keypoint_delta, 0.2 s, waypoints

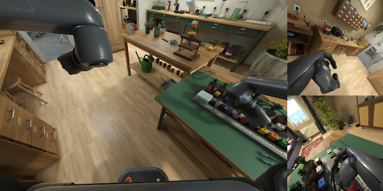R 603 433 228, 84 54 10, -4 23 -97, 0, tips 15 38 108, 24 48 108, 6 44 68, -13 42 61. L -254 183 371, -21 40 89, 90 -27 33, 5, tips 17 -31 108, 25 -61 109, 6 -44 75, -13 -40 66. Base. Head -1 47. Camera 527, 0 74 68, 100 0 0

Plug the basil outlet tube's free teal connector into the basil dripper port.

R499501499500498500501498500t504509496i500493496m500500499r500500499 L501500500496501499504499502t500500500i501500500m500500500r500500499 B500500500
